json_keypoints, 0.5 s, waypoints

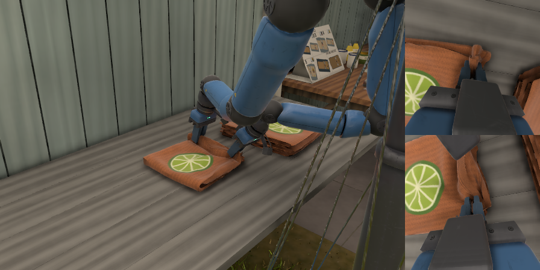R 430 -59 37, 58 7 -81, 0 -100 -9, 9. L 602 -56 36, 28 3 -96, 0 -100 -3, 15. Base. Camera -303 861 652, 63 -65 -42, -72 -69 0
{"right": {"points": [361.2, -67.9, 135.2, 430.4, -45.1, 38.7, 430.4, -73.7, 36.2]}, "left": {"points": [568.4, -59.9, 151.3, 601.6, -73.3, 35.5, 601.7, -38.8, 36.7]}, "base": [0.0, 0.0, 0.000]}

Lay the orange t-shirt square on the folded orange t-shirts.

{"right": {"points": [361.4, -56.1, 170.3, 430.3, -30.3, 74.6, 430.3, -55.5, 71.3]}, "left": {"points": [568.2, -31.3, 187.1, 601.4, -51.8, 72.8, 601.5, -23.9, 71.2]}, "base": [0.0, 0.1, 0.000]}
